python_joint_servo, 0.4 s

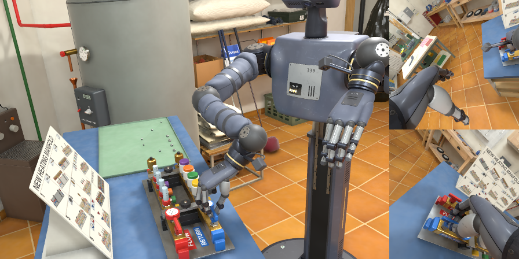R joints 78 -1 -88 68 37 -96 102, 631 30 106, 8 -3 -100, 83 -56 9, 4, tips 15 38 124, 24 56 126, 6 58 125, -10 43 56, -22 42 51. L joints 81 68 -55 119 72 -90 46, 500 300 307, 0 0 -100, -100 0 0, 96, tips 15 12 123, 21 -106 124, 4 -106 125, -13 -107 122, -28 -104 102. Torso joints 739. Base. Camera 1231 609 682, -64 -67 -38, -70 71 -8
right.servo_j([1.355, -0.013, -1.540, 1.193, 0.637, -1.674, 1.787])
right.gripper.move(0.004)
right.move_thumb(0.015, 0.038, 0.124)
right.move_index(0.024, 0.056, 0.126)
right.move_middle(0.006, 0.058, 0.125)
right.move_ring(-0.010, 0.043, 0.056)
right.move_little(-0.022, 0.042, 0.051)
left.servo_j([1.408, 1.185, -0.956, 2.079, 1.255, -1.574, 0.803])
left.gripper.move(0.096)
left.move_thumb(0.015, 0.012, 0.123)
left.move_index(0.021, -0.106, 0.124)
left.move_middle(0.004, -0.106, 0.125)
left.move_ring(-0.013, -0.107, 0.122)
left.move_little(-0.028, -0.104, 0.102)
torso.move(0.739)
base.move(0.000, 0.000, 0.000)

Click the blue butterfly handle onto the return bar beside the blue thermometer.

right.servo_j([1.341, -0.016, -1.546, 1.183, 0.626, -1.660, 1.790])
right.gripper.move(0.000)
right.move_thumb(0.017, 0.054, 0.118)
right.move_index(0.022, 0.048, 0.123)
right.move_middle(0.006, 0.051, 0.121)
right.move_ring(-0.010, 0.044, 0.055)
